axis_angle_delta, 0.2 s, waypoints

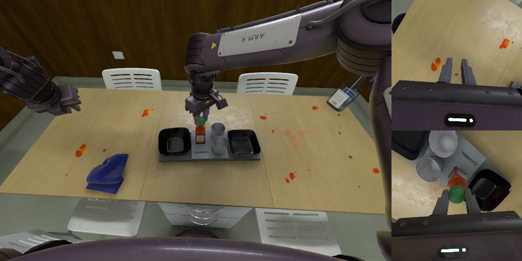R 537 2 155, 0 0 -100, -70 71 0, 30. L 511 443 220, 45 22 -86, 42 -91 -1, 17. Base. Camera 131 6 612, 61 2 -79, 4 -100 0

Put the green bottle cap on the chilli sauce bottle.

right position: -0.1 0.0 -0.5; rotation: 0.19 0.00 -0.98 0.1; gripper: 0.0
left position: 0.0 0.0 0.0
base: 0.0 0.0 0.0
